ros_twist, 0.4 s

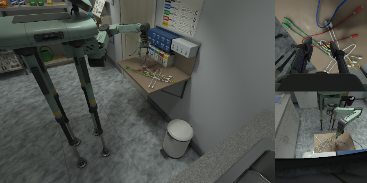R 650 32 942, 0 2 -100, 90 -44 -1, 48. Base. Camera -9 -960 1495, 41 66 -63, 86 -51 2

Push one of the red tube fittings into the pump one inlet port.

twist: {linear: {x: 0.204, y: 0.024, z: 0.112}, angular: {x: 0.04, y: -0.02, z: -0.84}}
gripper: {position: 0.048}
cmd_vel: {linear: {x: 0.000, y: 0.000}, angular: {z: 0.000}}
